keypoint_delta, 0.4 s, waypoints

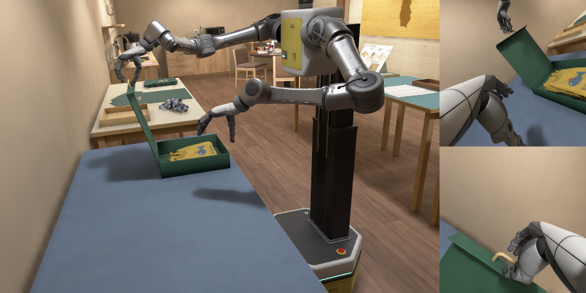R -402 229 1447, -19 98 -4, -96 -19 -22, 30, tips 15 28 134, 25 74 135, 7 73 135, -11 74 131. L -38 417 1207, -24 96 12, 95 26 -20, 104, tips 9 10 133, 25 -112 135, 6 -113 135, -11 -113 132. Base. Camera 649, -2 36 93, 100 7 0

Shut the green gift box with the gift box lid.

R499505500t500500500 L500500500t500500501i500499500m501500500r500500500 B500500500
